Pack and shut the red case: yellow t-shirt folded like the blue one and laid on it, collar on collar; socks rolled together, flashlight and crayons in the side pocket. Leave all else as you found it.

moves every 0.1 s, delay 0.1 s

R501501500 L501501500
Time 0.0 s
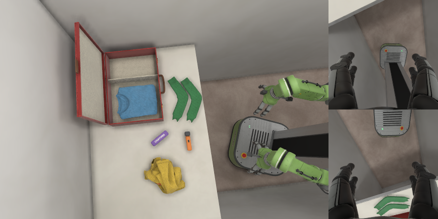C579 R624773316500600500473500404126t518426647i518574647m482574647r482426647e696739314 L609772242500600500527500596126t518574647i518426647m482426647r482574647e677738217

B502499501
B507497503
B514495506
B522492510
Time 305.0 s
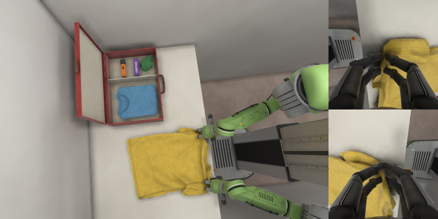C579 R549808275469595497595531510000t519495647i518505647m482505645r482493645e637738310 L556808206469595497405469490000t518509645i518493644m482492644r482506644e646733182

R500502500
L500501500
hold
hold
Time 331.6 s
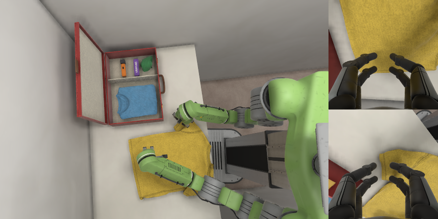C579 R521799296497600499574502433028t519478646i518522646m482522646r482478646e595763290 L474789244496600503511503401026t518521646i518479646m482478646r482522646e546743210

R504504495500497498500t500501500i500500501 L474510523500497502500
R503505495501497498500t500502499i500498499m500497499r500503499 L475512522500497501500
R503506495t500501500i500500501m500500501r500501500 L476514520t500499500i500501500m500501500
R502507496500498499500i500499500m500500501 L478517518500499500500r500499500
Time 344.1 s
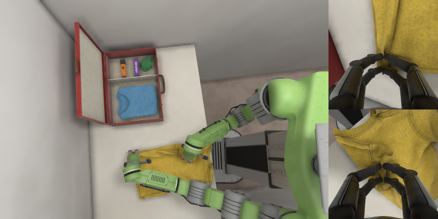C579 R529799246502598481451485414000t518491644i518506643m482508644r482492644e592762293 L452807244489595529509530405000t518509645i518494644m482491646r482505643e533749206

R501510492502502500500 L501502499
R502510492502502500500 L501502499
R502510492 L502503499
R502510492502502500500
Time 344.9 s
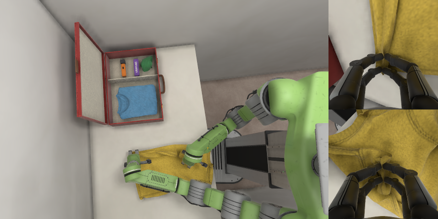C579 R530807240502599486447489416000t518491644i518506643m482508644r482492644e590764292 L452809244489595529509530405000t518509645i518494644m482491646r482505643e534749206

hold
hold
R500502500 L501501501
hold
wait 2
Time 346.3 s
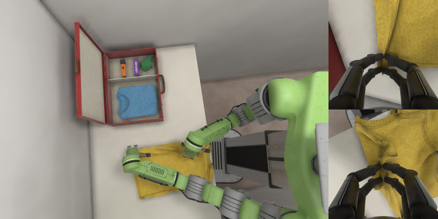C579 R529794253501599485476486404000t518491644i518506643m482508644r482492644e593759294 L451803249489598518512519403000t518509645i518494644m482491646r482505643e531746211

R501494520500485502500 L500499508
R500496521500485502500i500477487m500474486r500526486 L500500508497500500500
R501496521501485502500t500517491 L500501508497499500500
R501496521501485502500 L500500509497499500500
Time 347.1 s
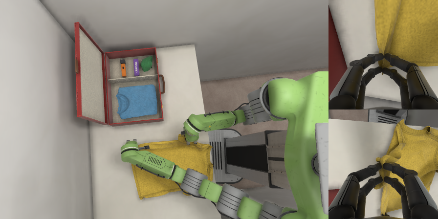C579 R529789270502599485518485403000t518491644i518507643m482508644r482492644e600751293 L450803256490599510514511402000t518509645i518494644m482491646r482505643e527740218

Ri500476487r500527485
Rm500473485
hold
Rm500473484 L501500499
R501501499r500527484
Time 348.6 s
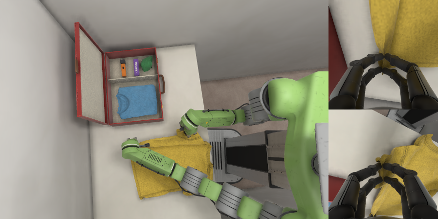C579 R527793281501600494550494413000t518491645i518507643m482508645r482492645e601749292 L450804258489599508514510401000t518509645i518494644m482491646r482505643e527739220

R498514514503487501500 L501502503500500501500
R498515514503487501500 L501503503
R498515513503486501500 L501503503
R499514512503487501500 L501502503
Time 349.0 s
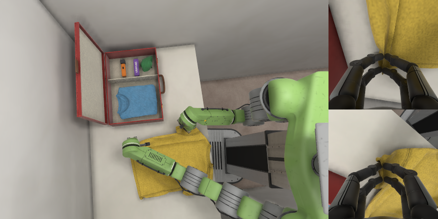C579 R526799288501600498566498425000t518491645i518507643m482508645r482492645e601750291 L451805259489599508514510401000t518509645i518494644m482491646r482505643e527738221

R500509508502492501500 L501502501499500500500
hold
hold
R501501499
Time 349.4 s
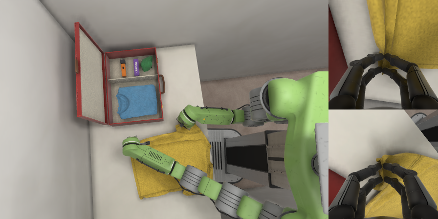C579 R525802291500600500575500433000t518491645i518507643m482508645r482492645e601751291 L450806260489599507514509401000t518509645i518494644m482491646r482505643e527737221

hold
hold
L500500499
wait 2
L501500499
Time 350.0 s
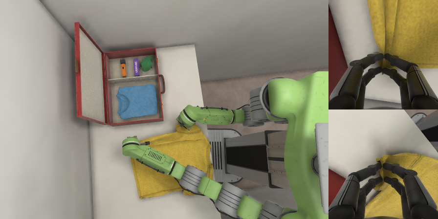C579 R525802291500600500574500433000t518491645i518507643m482508645r482492645e602751291 L450806260489599508514509401000t518509645i518494644m482491646r482505643e527737221

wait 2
R501491498499506500500 L501498499501500501500
R501482496499512499500 L501496498502501501500
R502479492499514498500 L501495496502501500500
R502480488498514498500 L501495495502500500500
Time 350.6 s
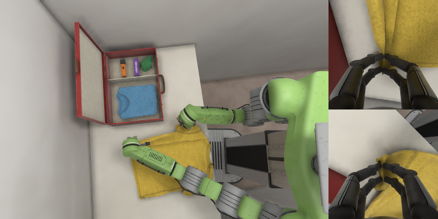C579 R525797290501600499567499426000t518491645i518507643m482508645r482492645e601750291 L450804260488599509513511401000t518509645i518494644m482491646r482505643e527739221

R503482485498514499500 L501496495502500500500
R503483482498514499500 L502497494502501500500
R504486479498514498500 L501496492502501500500
R504488476498514498500 L502498491502500500500
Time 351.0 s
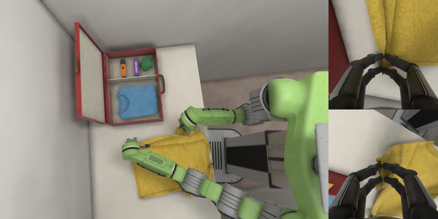C579 R526790284502600496550496414000t518491645i518507643m482508645r482492645e600748291 L451802258488599512512514402000t518509645i518494644m482491646r482505643e528740219

R505491473498514498500 L501498491502500500500
R505493472498514498500 L502500490502501500500
R505497471498515498500 L501501489502501500500
R505500470498515499500e494502502 L502501489502500500500
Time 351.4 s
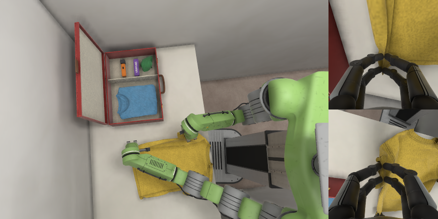C579 R528786273504600493531493405000t518491645i518507643m482508645r482492645e598747293 L451802254488598515512516402000t518509645i518494644m482491646r482505643e530743216

R505503469498514499500e494502502 L502502490502500500500
R506506469498514498500e494502501 L501503490502501500500
R506509470498514498500e494503500 L501504490502501500500
R505511471497514499500e495505500 L501504490502500500500e501502496
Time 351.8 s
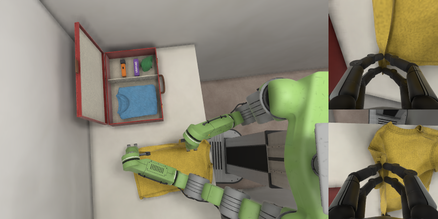C579 R529787260504599491510490401000t518491645i518507643m482508645r482492645e595749294 L451802250489598518511519402000t518509645i518494644m482491646r482505643e531745212

R505514473497514499500 L502505491502500500500
R504515475497515499500 L502505491502501500500
R504518478498515499500 L502506492502501500500
R504520481498515499500 L501506493502500500500
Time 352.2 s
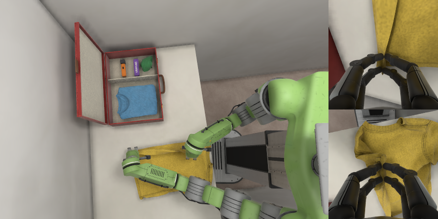C579 R531793249504599487489488401000t518491645i518507643m482508645r482492645e593753294 L452804246489597521510522403000t518509645i518494644m482491646r482505643e532747210

R504522484498514499500 L501507494502500500500
R503523487497514498500 L501507495502501501500
R502523491497514499500 L501507497502501501500
R502522495498514499500 L501506498502500500500
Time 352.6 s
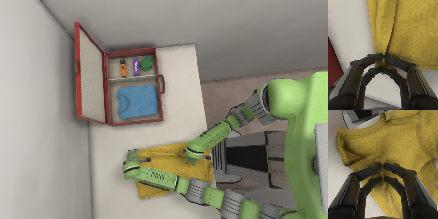C579 R532802243503599484469486406000t518491645i518507643m482508645r482492645e592759294 L452807244489596524509525404000t518509645i518494644m482491646r482505643e533748208

R502515498499509499500 L501504499
hold
hold
hold
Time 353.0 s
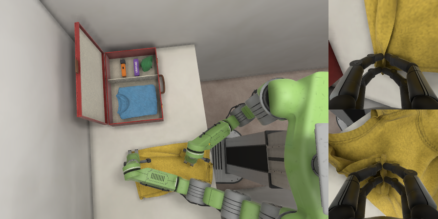C579 R532806242503598483459485410000t518491645i518507643m482508645r482492645e593762294 L452808244489596525510526404000t518509645i518494644m482491646r482505643e533749207

hold
hold
R500501500
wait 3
R499501499500503500500
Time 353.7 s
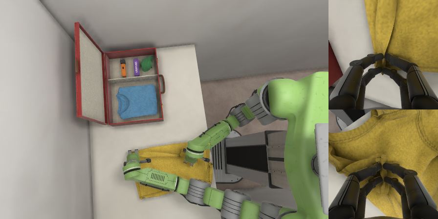C579 R532806242502598483460485410000t518491645i518507643m482508645r482492645e593762294 L452808244489596525510526404000t518509645i518494644m482491646r482505643e533749207

R498501497500506500500 L501501499
R497501496500507499500 L501502498
R497501495500507499500
R497502496500507499500 L501502499
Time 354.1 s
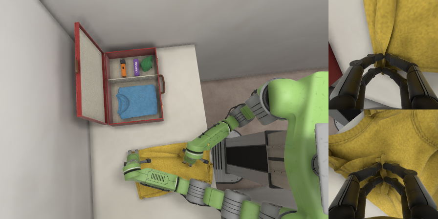C579 R531806241502598483452486413000t518491645i518507643m482508645r482492645e592762294 L452808243489596525510526404000t518509645i518494644m482491646r482505643e533749207

R497502496500507499500 L501502499
R497502496500507499500
R497501496500507499500 L501501498
R498501497
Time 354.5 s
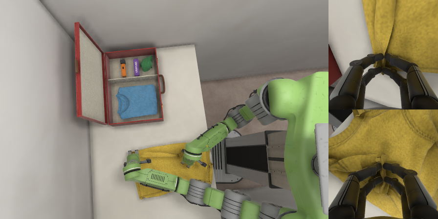C579 R529807239502598483444487418000t518491645i518507643m482508645r482492645e591763293 L452809243489596525510526404000t518509645i518494644m482491646r482505643e533749207

hold
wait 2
R501501500500501500500
hold
L501501501
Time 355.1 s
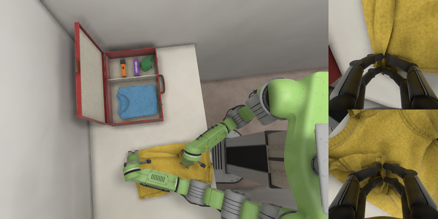C579 R529807239502598482441487420000t518491645i518507643m482508645r482492645e590763292 L452809243489596525510526404000t518509645i518494644m482491646r482505643e533749207

hold
hold
hold
R500501498
R499501497t501517491i500478488m500475486r500525486 Lt500482491i500523487m500526485r500480489
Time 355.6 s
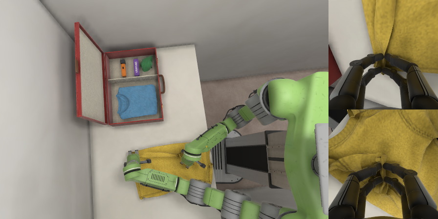C579 R528807239502598482441487420000t518491645i518507643m482508645r482492645e590763292 L452809243489596525510526404000t518509645i518494644m482491646r482505643e533749207

R498501495502500500500t501515493i500481490m500478488r500522488 L501501497t500485493i500519490m500522488r500484492
R498501494504500500500t501513494i500482492m500480490r500520490 L501501495t500487493i500517491m500520489r500486493
R497500493504500501500t500509496i500488495m500486493r500515493 L501501494t500491496i500512495m500514493r500491497
R497501494504500501500t500501499i500499500m500498499r500503499 L501500495t500499499i500501500m500503498r500501501
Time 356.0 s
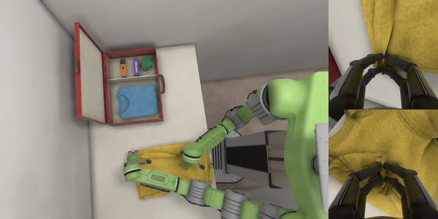C579 R527807237502599485441489420000t518491645i518507644m482508645r482492645e587763290 L452809242489596525510526404000t518509645i518494644m482491646r482505643e534749206

R497502494504500501500t500492501i500511502m500509501r500491501 L502500495t500508501i500490502m500492500r500512503
R497502494504500500500t500494502i500509503m500507502r500493502 L502501495t500506502i500492503m500495501r500510504
R498501494504500500500t500489502i500514503m500513502r500486502 L502501494t500511501i500486502m500488501r500516503
R497500494504500501500t500497500i500505501m500505501r500495501 L501499494t500504501i500494501m500495501r500506502
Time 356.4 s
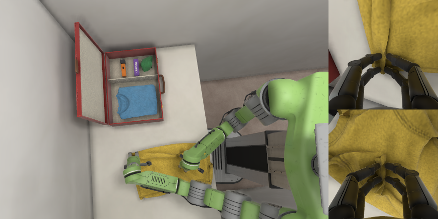C579 R526807235501600491441493419011t518485646i518513645m482513646r482487646e584762288 L452809240489596525510526404011t518514646i518488646m482487646r482512645e534750205

R497499493t500494500i500507500m500507500r500493500 L501498494t500508500i500493500m500493500r500507500
R497497493t500499500i500502500m500501500r500499500 L501496495t500505500i500498500m500498500r500502500
R496497493t500495500i500505500m500505500r500496500 L501495495t500505500i500496500m500496500r500504500
R496495494r500497500 L502494495t500502500
